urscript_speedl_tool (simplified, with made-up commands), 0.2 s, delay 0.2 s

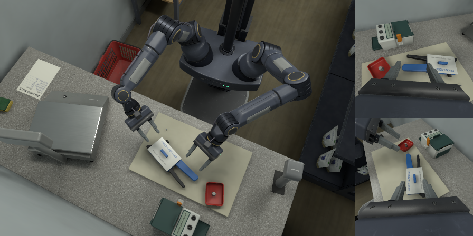R -144 1131 359, 48 69 -54, -75 0 -66, 47. L 40 1149 247, -53 69 -49, -68 0 74, 70. Base. Camera 1306, -3 93 36, 100 3 0

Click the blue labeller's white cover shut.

halt
